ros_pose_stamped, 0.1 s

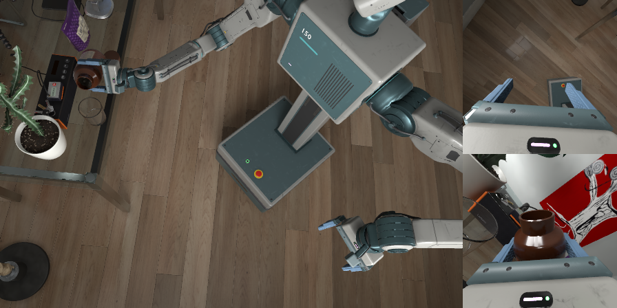R 633 -559 893, 73 -68 -6, -30 -40 86, 89. L 421 389 1078, 25 -9 -96, -18 -98 5, 110. Camera 742 177 1987, -28 -17 -94, -76 64 11
right_pose: {position: {x: 0.6328, y: -0.5594, z: 0.8925}, orientation: {x: 0.720, y: 0.106, z: 0.426, w: 0.537}}
right_gripper: {position: 0.0893}
left_pose: {position: {x: 0.4211, y: 0.3890, z: 1.0779}, orientation: {x: 0.987, y: -0.086, z: 0.130, w: 0.036}}
left_gripper: {position: 0.1100}

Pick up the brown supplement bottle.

right_pose: {position: {x: 0.6339, y: -0.5581, z: 0.8913}, orientation: {x: 0.717, y: 0.120, z: 0.415, w: 0.547}}
right_gripper: {position: 0.0792}
left_pose: {position: {x: 0.4211, y: 0.3890, z: 1.0779}, orientation: {x: 0.987, y: -0.086, z: 0.131, w: 0.036}}
